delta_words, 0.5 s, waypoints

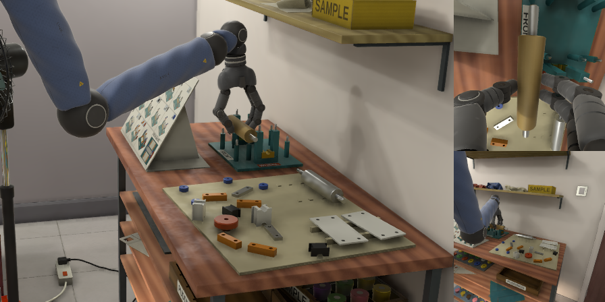R 59 568 2044, 11 99 3, 93 -12 34, 34, tips 0 -30 176, 15 27 178, -15 27 178. Base. Camera 1464, 1 30 95, 100 -4 0

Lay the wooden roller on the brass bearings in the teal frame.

R right 17 up 13 away 108 tipnear 1 tipleft 4 close 15t500515496i500487496m500489497 B500500500
